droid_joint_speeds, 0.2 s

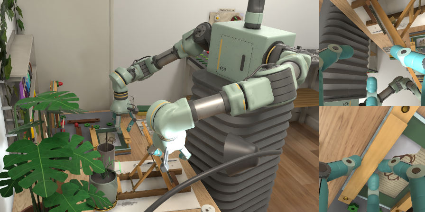R joints 33 47 -39 110 106 -126 106, 423 -286 62, -2 7 -100, 95 -31 -4, 23, tips 0 -26 146, 13 10 144, -12 10 145. L joints 98 29 -119 64 -66 106 -26, 506 156 235, -49 -45 -75, 87 -35 -36, 61, tips 0 39 147, 33 -19 146, -33 -19 146. Torso joints 404. Base. Camera 1058 807 763, -55 -72 -42, -81 58 6

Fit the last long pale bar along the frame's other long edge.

[0.00, -0.01, -0.01, -0.04, 0.00, 0.00, -0.02, 0.94, 0.000, 0.000, 0.000, 0.000, 0.000, 0.000, 0.000, 0.000, 0.000, 0.00, 0.00, 0.00, 0.00, 0.00, 0.00, 0.00, 0.57, 0.000, 0.000, 0.000, 0.000, 0.000, 0.000, 0.000, 0.000, 0.000, 0.000, 0.000, 0.000, 0.00]
